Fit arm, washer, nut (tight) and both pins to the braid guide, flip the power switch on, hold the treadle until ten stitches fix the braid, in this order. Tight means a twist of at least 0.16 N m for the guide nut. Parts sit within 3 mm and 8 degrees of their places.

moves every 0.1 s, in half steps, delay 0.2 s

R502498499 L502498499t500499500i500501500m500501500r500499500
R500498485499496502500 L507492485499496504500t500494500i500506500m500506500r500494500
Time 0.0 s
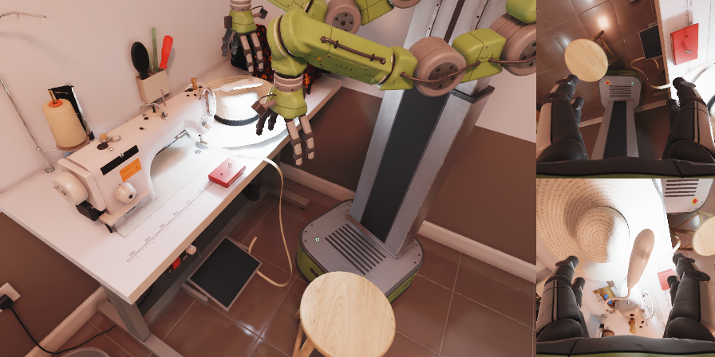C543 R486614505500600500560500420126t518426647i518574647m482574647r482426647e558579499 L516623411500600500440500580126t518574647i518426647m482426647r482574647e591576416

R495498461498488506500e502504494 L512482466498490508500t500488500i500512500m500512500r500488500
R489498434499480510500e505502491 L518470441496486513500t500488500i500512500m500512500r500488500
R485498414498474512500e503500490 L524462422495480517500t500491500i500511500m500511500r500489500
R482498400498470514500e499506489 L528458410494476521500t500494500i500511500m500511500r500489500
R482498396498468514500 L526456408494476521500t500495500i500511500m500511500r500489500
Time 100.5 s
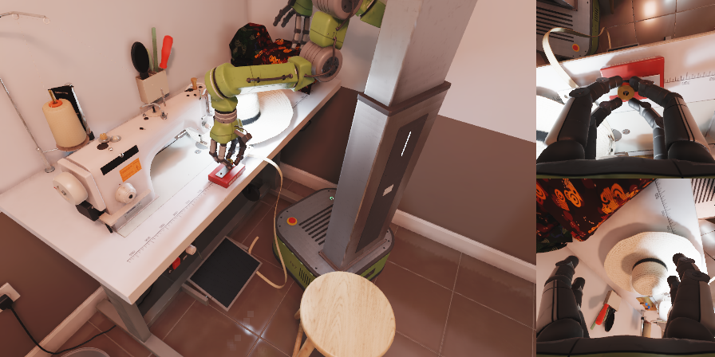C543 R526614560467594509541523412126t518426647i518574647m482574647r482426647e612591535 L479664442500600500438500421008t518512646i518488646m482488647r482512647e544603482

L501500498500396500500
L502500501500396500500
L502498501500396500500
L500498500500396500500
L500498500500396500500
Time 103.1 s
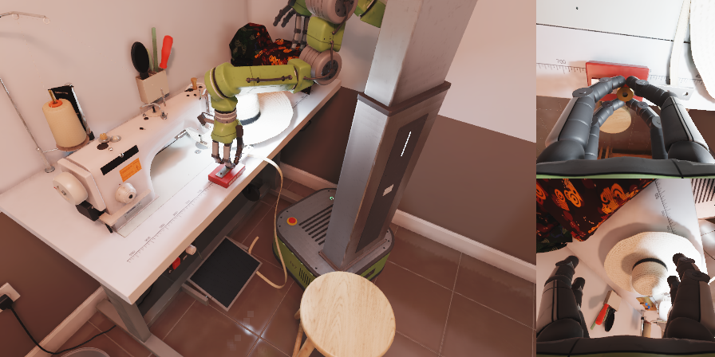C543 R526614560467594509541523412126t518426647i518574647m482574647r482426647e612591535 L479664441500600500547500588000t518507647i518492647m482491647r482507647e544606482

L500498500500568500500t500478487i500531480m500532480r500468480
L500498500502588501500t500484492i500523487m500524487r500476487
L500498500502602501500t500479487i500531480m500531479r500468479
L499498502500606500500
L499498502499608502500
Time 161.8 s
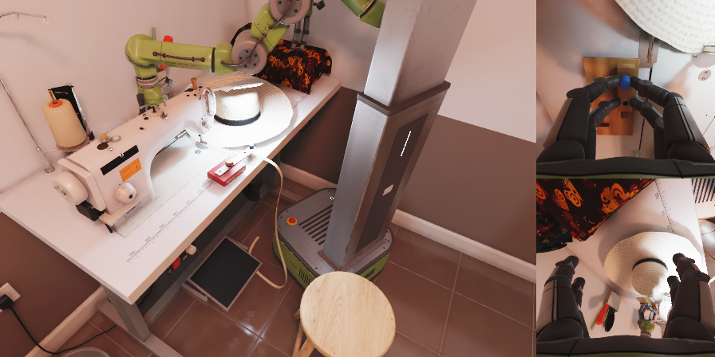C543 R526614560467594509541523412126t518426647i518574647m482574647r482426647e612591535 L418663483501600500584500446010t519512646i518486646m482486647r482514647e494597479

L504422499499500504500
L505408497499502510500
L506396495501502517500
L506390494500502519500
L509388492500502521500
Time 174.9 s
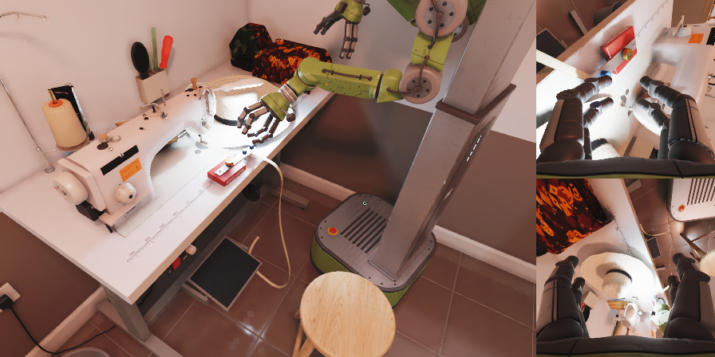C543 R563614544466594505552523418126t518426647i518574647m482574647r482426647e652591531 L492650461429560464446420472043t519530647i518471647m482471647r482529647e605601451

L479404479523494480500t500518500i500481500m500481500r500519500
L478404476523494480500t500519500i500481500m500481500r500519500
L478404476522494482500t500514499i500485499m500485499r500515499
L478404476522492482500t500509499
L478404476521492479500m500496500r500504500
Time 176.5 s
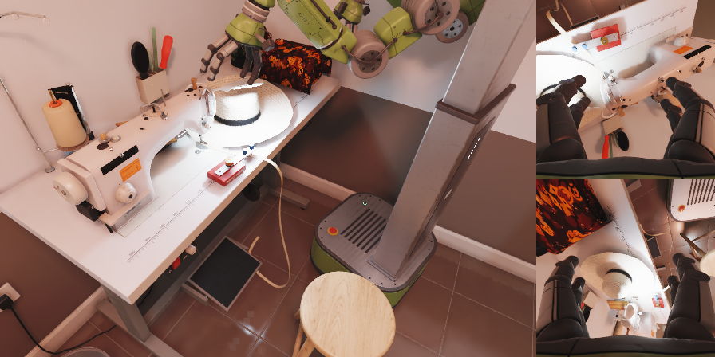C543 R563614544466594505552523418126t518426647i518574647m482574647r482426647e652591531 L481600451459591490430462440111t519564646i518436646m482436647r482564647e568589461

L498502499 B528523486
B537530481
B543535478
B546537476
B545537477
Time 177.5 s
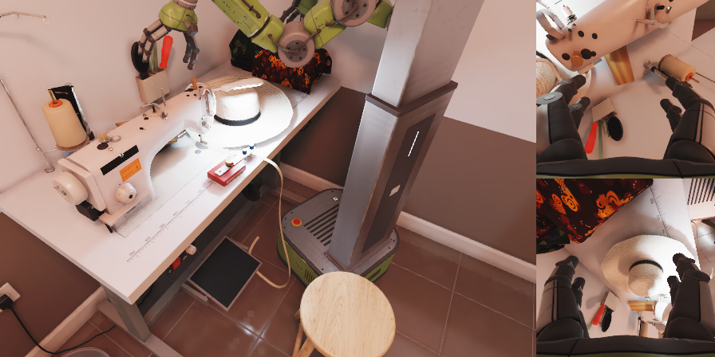C543 R528614559467594509542523412126t518426647i518574647m482574647r482426647e615591535 L435601476459591495423462449111t519564646i518436646m482436647r482564647e524589476

hold
hold
hold
hold
hold
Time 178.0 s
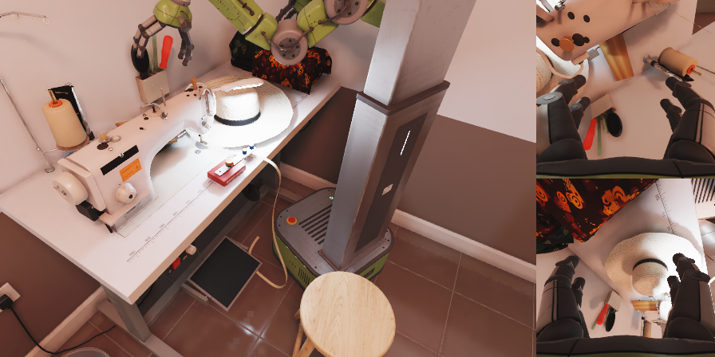C543 R527613560467594510541523412126t518426647i518574647m482574647r482426647e612591536 L433600479458591495423462449111t519564646i518436646m482436647r482564647e520589478

hold
hold
hold
hold
hold
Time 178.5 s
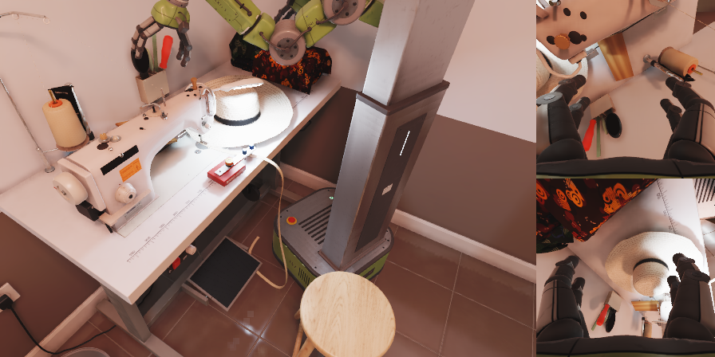C543 R525614561467594509541523412126t518426647i518574647m482574647r482426647e611591536 L432601479458591495422462450111t519564646i518436646m482436647r482564647e520589478

hold
hold
hold
hold
hold
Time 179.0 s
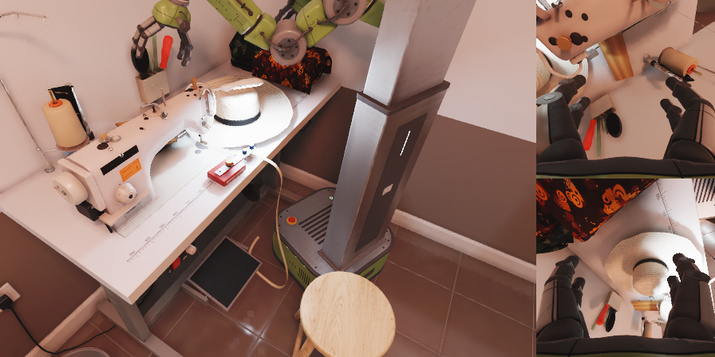C543 R525614561467594510541523412126t518426647i518574647m482574647r482426647e611591536 L432600479458591495423462450111t519564646i518436646m482436647r482564647e520589478

hold
hold
hold
hold
hold
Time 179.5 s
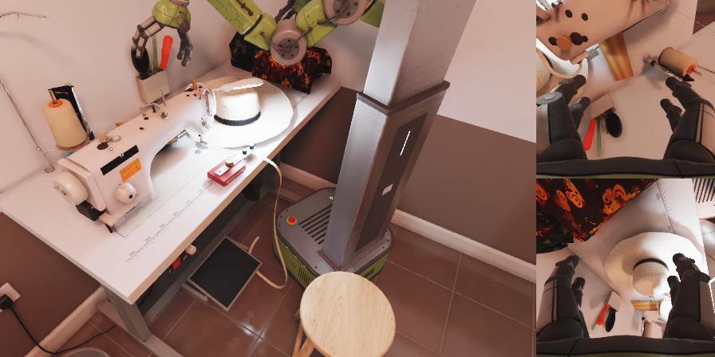C543 R526614561467594510541523412126t518426647i518574647m482574647r482426647e611591536 L432600479458591495423462450111t519564646i518436646m482436647r482564647e520589478

hold
hold
hold
hold
hold
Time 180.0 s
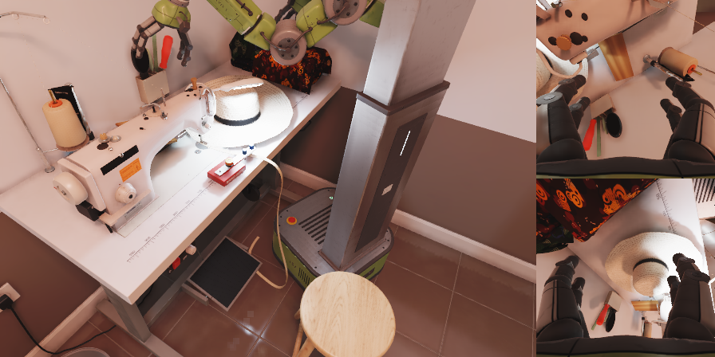C543 R525614561467594509541523412126t518426647i518574647m482574647r482426647e611591536 L432600479458591495423462450111t519564646i518436646m482436647r482564647e520589478

hold
hold
hold
hold
hold
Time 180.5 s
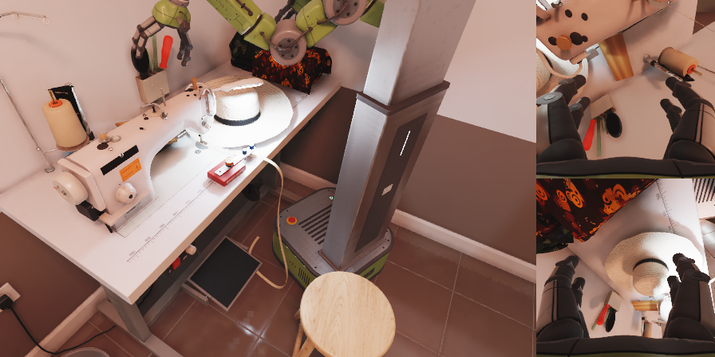C543 R525614561467594509541523412126t518426647i518574647m482574647r482426647e611591536 L432600479458591495423462450111t519564646i518436646m482436647r482564647e520589478

hold
hold
hold
hold
hold
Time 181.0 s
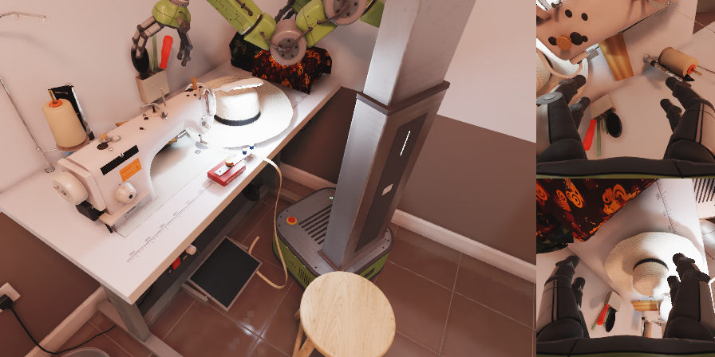C543 R525614561467594509541523412126t518426647i518574647m482574647r482426647e611591536 L432600479458591495423462450111t519564646i518436646m482436647r482564647e520589478

L484506505502492501500
L460516513506482500500
L442528518508474500500
L431540521510470501500
L432554525510474501500
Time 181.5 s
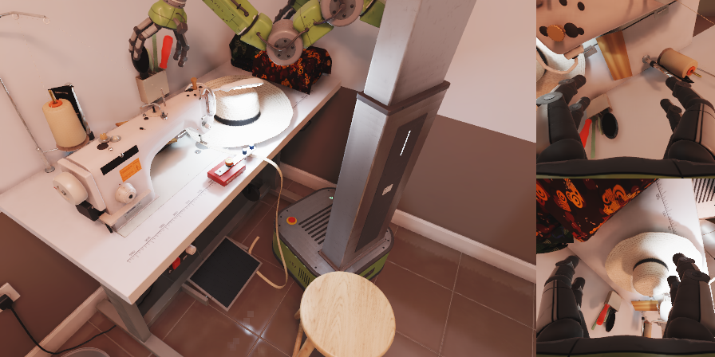C543 R526614561467594510541523412126t518426647i518574647m482574647r482426647e611591536 L428602480459591495426463444111t519564646i518436646m482436647r482564647e516590479

L437568527508482500500
L448580528506490502500
L454586526504496501500
L459588525504498501500
L461590526504498501500
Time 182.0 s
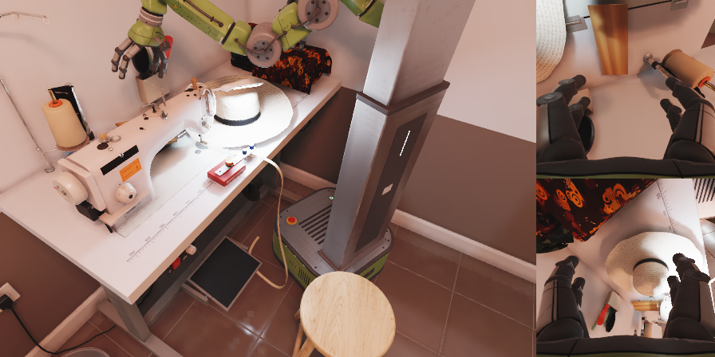C543 R525614561467594510541523412126t518426647i518574647m482574647r482426647e611591536 L410619487461592493439468428111t519564646i518436646m482436647r482564647e504593482

L461592526504498501500
L461590526504498501500
L463582524503498503500
L469574520503498503500
L479554514
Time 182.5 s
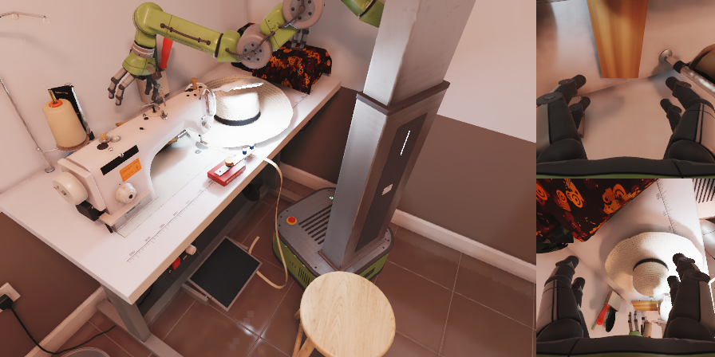C543 R525614561467594510541523412126t518426647i518574647m482574647r482426647e611591536 L398644494462592494440471425111t519564646i518436646m482436647r482564647e497595484

L488532511
L496514505502500501500
hold
hold
L502498499
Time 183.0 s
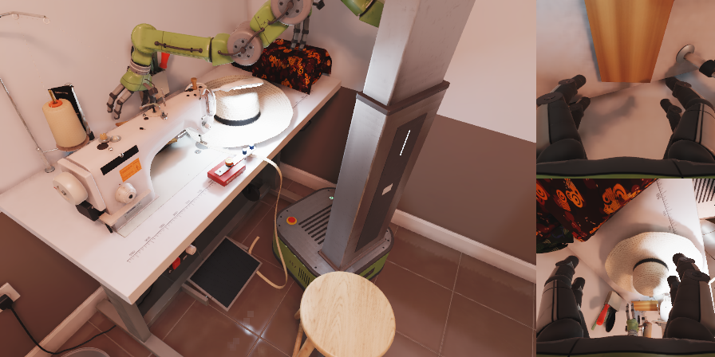C543 R525614561467594510541523412126t518426647i518574647m482574647r482426647e612591536 L392657498462592495441472424111t519564646i518436646m482436647r482564647e492593486

hold
L501500498
L494514498
L489526496
L486530498
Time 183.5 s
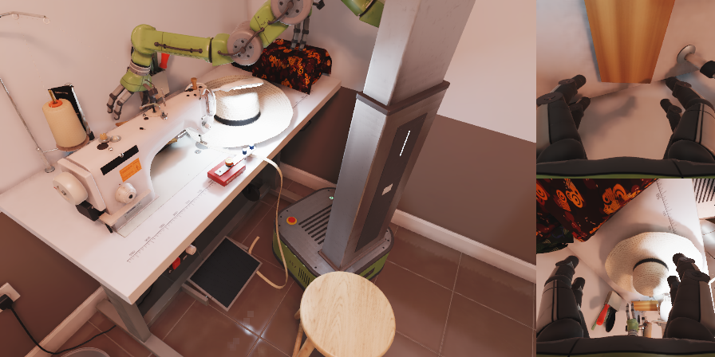C543 R525614561467594509541523412126t518426647i518574647m482574647r482426647e611591536 L392657498462592496441472424111t519564646i518436646m482436647r482564647e492593486

L488530498
L490524497
L494516498
hold
hold
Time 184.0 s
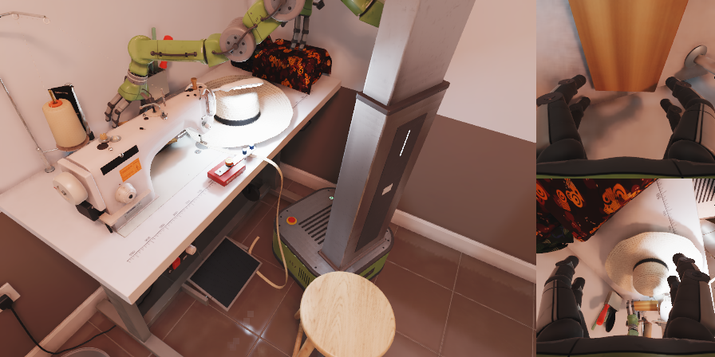C543 R525614561467594510541523412126t518426647i518574647m482574647r482426647e611591536 L388665497462592496441472424111t519564646i518436646m482436647r482564647e487591486

hold
hold
Lt500495501i500505501
Lt500487503i500509502
Lt500487503
L502498499t500487502i500509501
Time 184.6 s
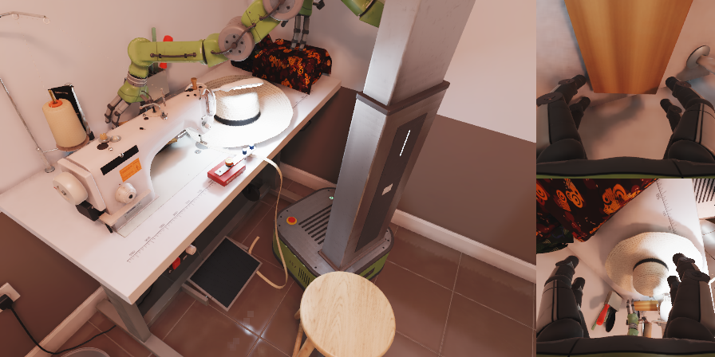C543 R525614561467594509541523412126t518426647i518574647m482574647r482426647e612591536 L388666497462592496441472424110t519563646i518437646m482436647r482564647e486591486

Lt500487501i500509501
Lt499487501
Lt499487501
Lt499487501
Lt500487500
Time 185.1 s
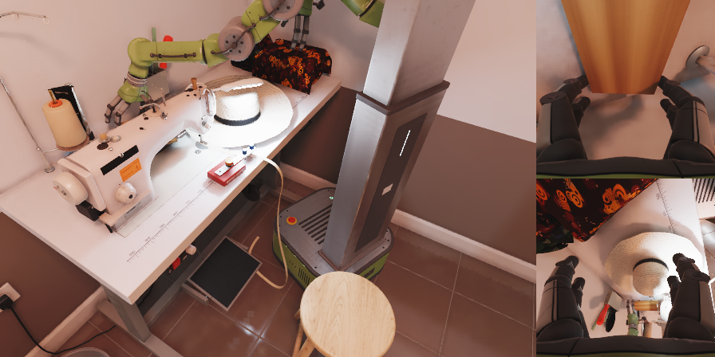C543 R525614561467594509541523412126t518426647i518574647m482574647r482426647e612591536 L388666497462592496441472424091t519550650i518442648m482436647r482564647e486591486

Lt500487500
Lt501487500
hold
hold
hold
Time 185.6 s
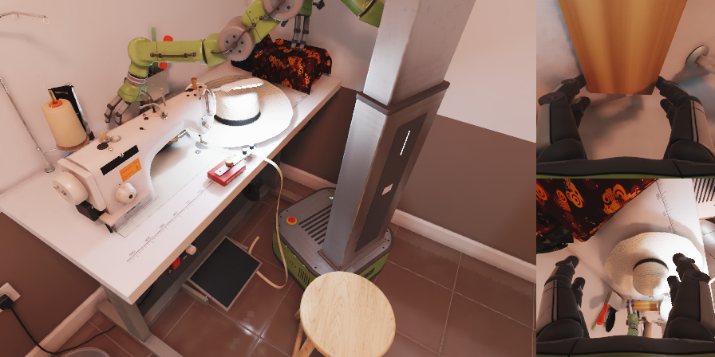C543 R526614561467594509541523412126t518426647i518574647m482574647r482426647e611591536 L388666497462592496441472424091t518547650i518440647m482436647r482564647e486591486

hold
hold
L502500501
L502492501
L502482499502500499500
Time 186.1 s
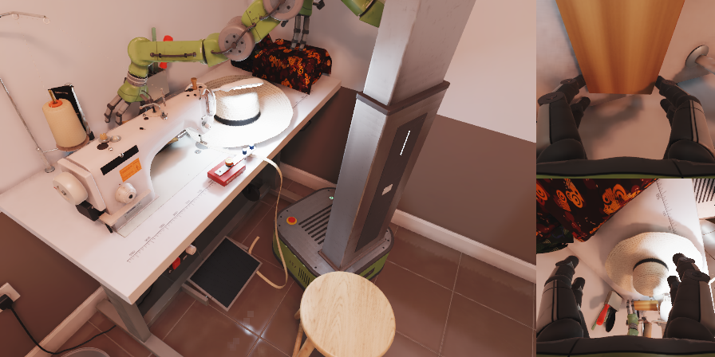C543 R526614561467594509541523412126t518426647i518574647m482574647r482426647e611591536 L388666497462592496441472424091t519546650i518439647m482436647r482564647e486591486

L503472497505500497500
L502466494508500494500
L504462493511500491500
L503458490514502490500
L505458489514502488500
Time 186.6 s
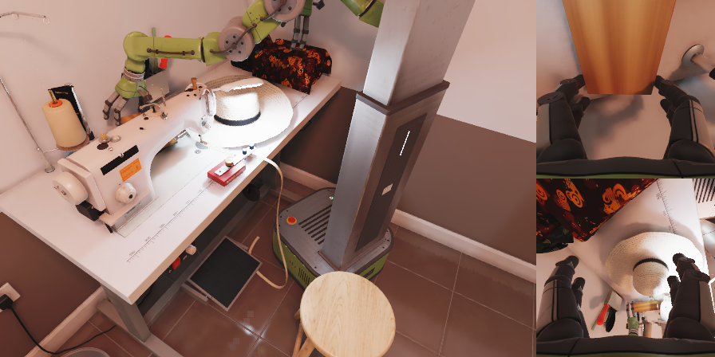C543 R525614561467594509541523412126t518426647i518574647m482574647r482426647e612591536 L388660496465594500440478423091t519545651i518438647m482436647r482564647e486590485

L503458490512500487500
L505458491510500488500
L507456492509500492500
L507454490506500495500
L507454490504500495500
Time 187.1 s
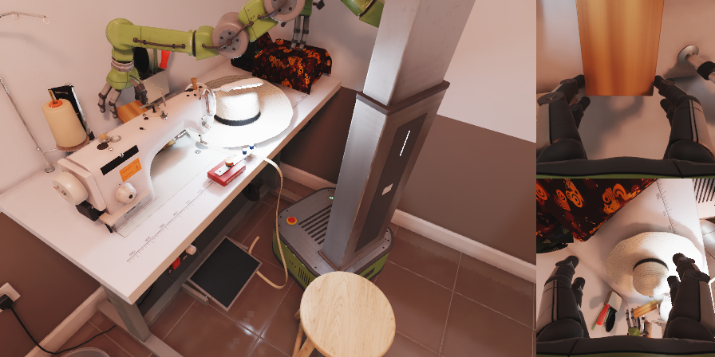C543 R525614561467594509541523412126t518426647i518574647m482574647r482426647e612591536 L389650494475596511438493422091t519545651i518438647m482436647r482564647e482587482

L509456490504500495500
L507454490503500497500
L507456490503500497500
L509456492503500497500
L511460493
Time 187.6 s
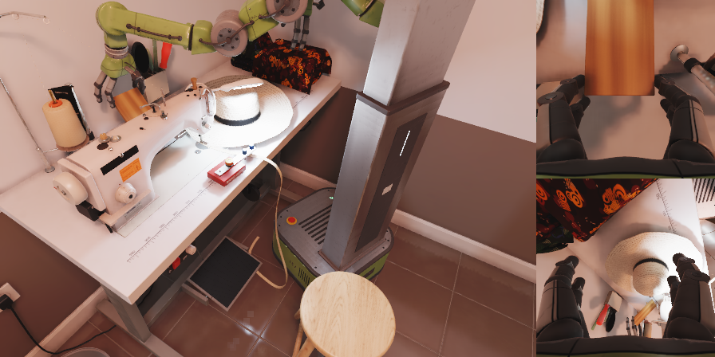C543 R525614561467594509541523412126t518426647i518574647m482574647r482426647e612591536 L391638492478596515438498421091t519545651i518438647m482436647r482564647e481585480

L509462492
L508464494
L508462494
L510464495
L510468495
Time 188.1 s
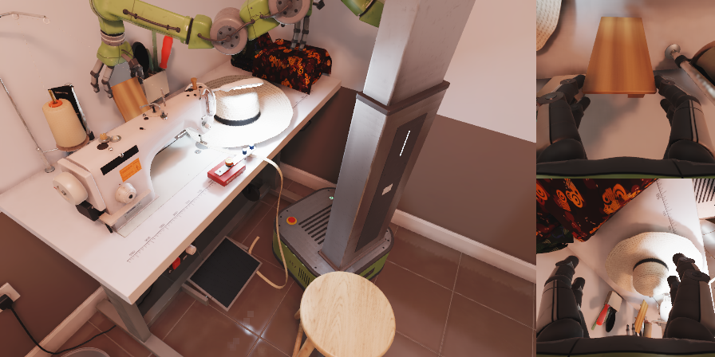C543 R525614561467594509541523412126t518426647i518574647m482574647r482426647e612591536 L392628490479597516438500421091t519545651i518438647m482436647r482564647e481583478

L507480496
hold
hold
hold
hold
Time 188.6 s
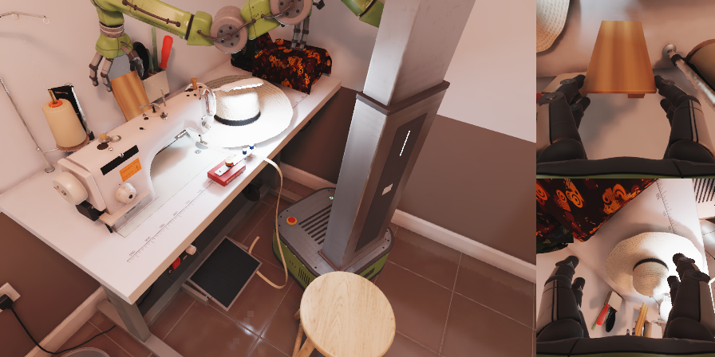C543 R525614561467594510541523412126t518426647i518574647m482574647r482426647e612591536 L394623489479597516438500421091t519545651i518438647m482436647r482564647e481582478

L504496495499492502500
L505496489499484504500
L507494483498476506500
L506496479498470506500
L505496476498466508500
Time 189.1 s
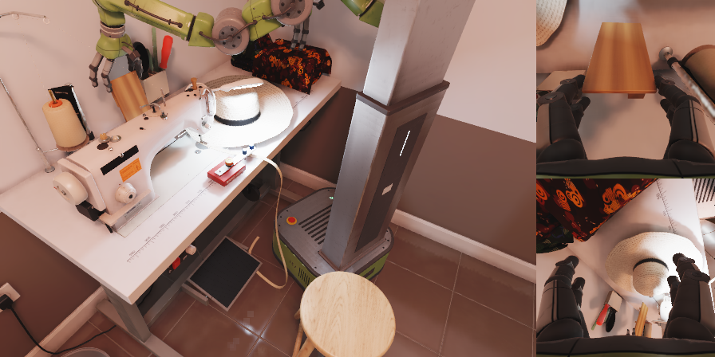C543 R525614561467594509541523412126t518426647i518574647m482574647r482426647e612591536 L394623487477596514445498417091t519545651i518438647m482436647r482564647e483583478

L508496475498466508500
L507496477498466508500
L507496477498464508500
L507496477498464508500
L506496475498466508500
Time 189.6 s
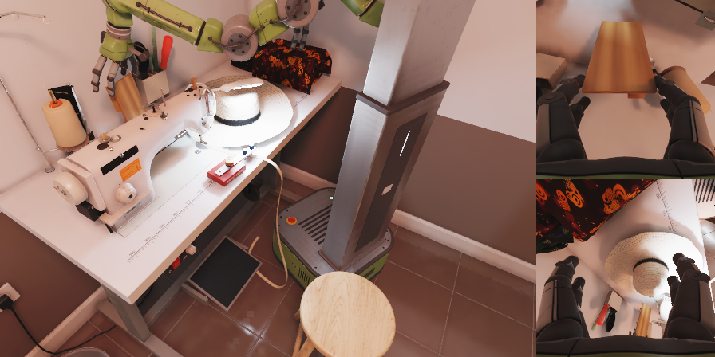C543 R525614561467594510541523412126t518426647i518574647m482574647r482426647e612591536 L394623481467594503474494404091t519545651i518438647m482436647r482564647e488587478

L505496476498466508500
L505498476498466508500
L503498476498466508500
L503498476498464508500
L503496476498464508500
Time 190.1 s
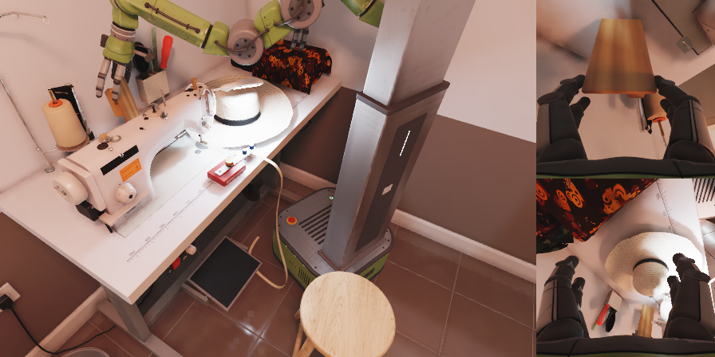C543 R525614561467594510541523412126t518426647i518574647m482574647r482426647e611591536 L395623474462592489507491401091t519545651i518438647m482436647r482564647e492590479

L503496476498466508500
L502496473498466508500
L502498473498466508500
L502500473498466508500
L502500473498464508500
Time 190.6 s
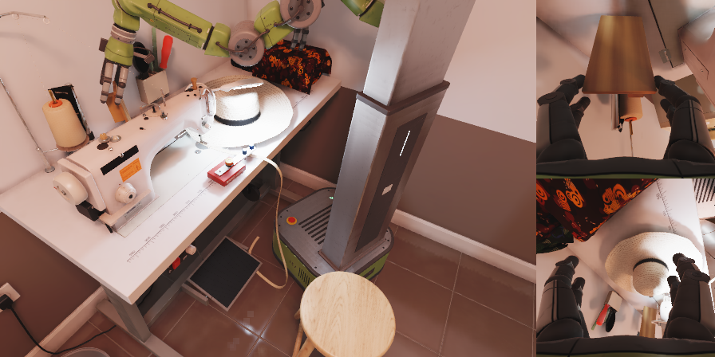C543 R525614561467594509541523412126t518426647i518574647m482574647r482426647e611591536 L395623467461589475540491409091t519545651i518438647m482436647r482564647e492591479

L499498475498464508500
L499498475498466508500
L500498473498466508500
L500498473498466508500
L501498477498468506500
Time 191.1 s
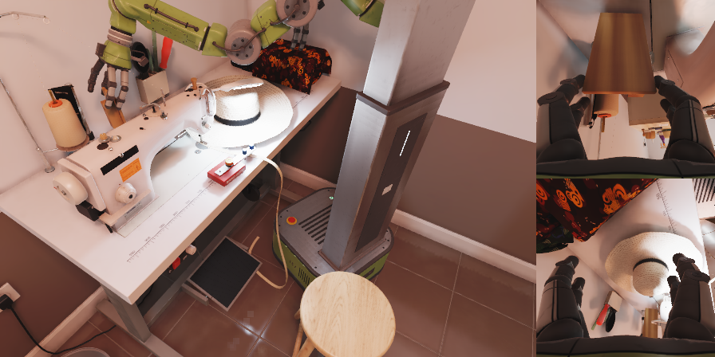C543 R525614561467594509541523412126t518426647i518574647m482574647r482426647e611591536 L394623459466586461568494427091t519545651i518438647m482436647r482564647e490590480

L502498480498472506500
L502498486499480504500
L503498490499488502500
hold
hold
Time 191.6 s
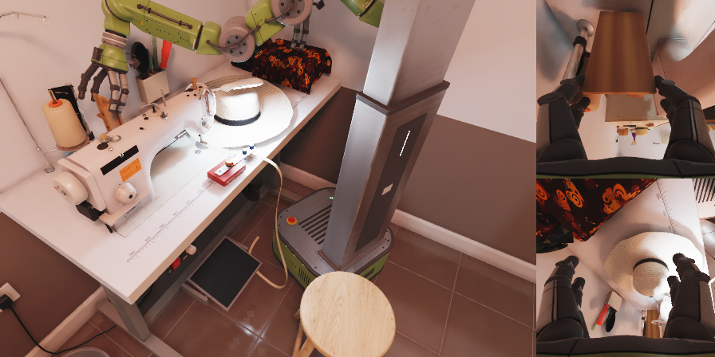C543 R525614561467594510541523412126t518426647i518574647m482574647r482426647e612591536 L394623454473583452584496446091t519545651i518438647m482436647r482564647e486589480

L502496499
L502496499499500502500
hold
hold
L496502493
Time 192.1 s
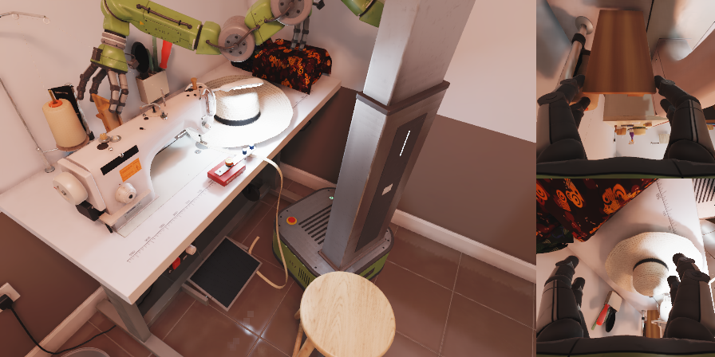C543 R525614561467594510541523412126t518426647i518574647m482574647r482426647e612591536 L394623453473583451585497447091t519545651i518438647m482436647r482564647e486588480

L489508482
L487510479
L490508484
L497506495
L505504504
